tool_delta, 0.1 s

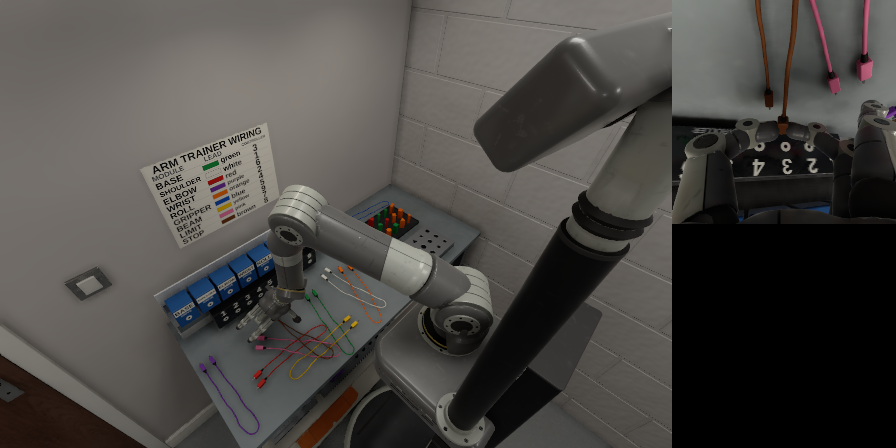R -276 1027 651, -45 86 22, -57 -9 -81, 7, tips 0 -18 156, 30 107 171, 0 12 160, -30 105 172. Base. Camera 1084, -1 67 74, 100 2 0

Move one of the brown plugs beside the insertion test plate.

R503511466502503495493t500507497i500501499m500489494r500503498
